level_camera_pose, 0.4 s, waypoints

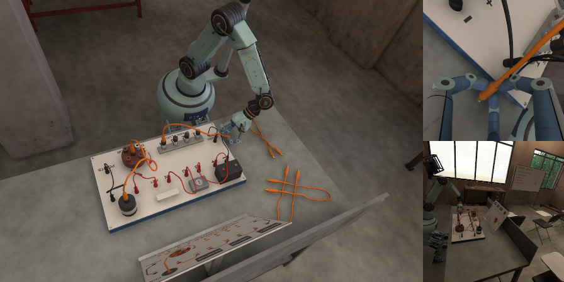R 164 1012 810, -57 78 -24, -61 -21 76, 16, tips 0 -18 132, 13 9 131, -12 8 130. Base. Camera 1047, 8 79 61, 99 -10 0
R541753452443578476439479576016t500500500i500500500m500500500 B500500500

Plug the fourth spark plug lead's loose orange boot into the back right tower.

R541749452443578476439479576001t500505498i495496497m504497498 B501500500
